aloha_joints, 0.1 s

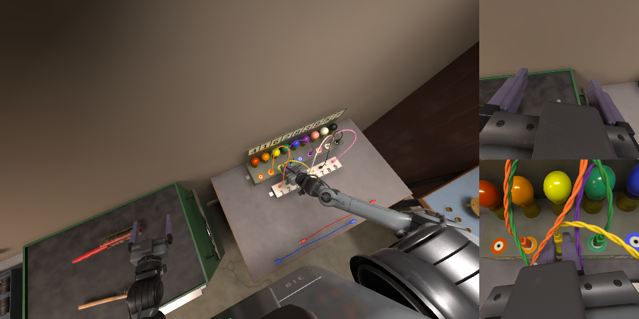R joints -22 48 -30 92 14 -9 44, 380 -368 116, 77 10 -63, 13 -99 0, 13. L joints -50 6 6 137 -10 -21 -3, 351 246 350, 91 -12 -40, -21 -96 -18, 94. Torso joints 680. Base. Head -25 68. Camera 211 -24 987, 33 -15 -93, -42 -91 0
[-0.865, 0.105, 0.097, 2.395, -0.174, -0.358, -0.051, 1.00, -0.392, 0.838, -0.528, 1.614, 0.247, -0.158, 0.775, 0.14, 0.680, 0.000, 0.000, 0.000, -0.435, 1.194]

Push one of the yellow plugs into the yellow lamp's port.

[-0.865, 0.106, 0.097, 2.395, -0.175, -0.358, -0.050, 1.00, -0.387, 0.838, -0.527, 1.614, 0.243, -0.159, 0.777, 0.00, 0.680, 0.000, 0.000, 0.000, -0.433, 1.194]
